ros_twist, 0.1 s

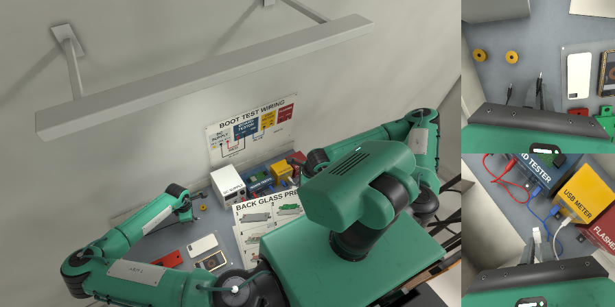R 428 -209 94, 14 19 -97, 81 -58 0, 15. L 516 262 65, -2 -10 -99, -96 28 -1, 9. Base. Camera -43 288 1108, 59 -24 -77, -43 -90 -5

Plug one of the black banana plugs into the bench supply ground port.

right_twist: {linear: {x: 0.024, y: -0.161, z: 0.080}, angular: {x: 0.01, y: -0.01, z: -0.86}}
right_gripper: {position: 0.000}
left_twist: {linear: {x: -0.105, y: -0.136, z: 0.041}, angular: {x: 0.03, y: 0.25, z: 0.89}}
left_gripper: {position: 0.000}
cmd_vel: {linear: {x: 0.000, y: 0.000}, angular: {z: 0.00}}
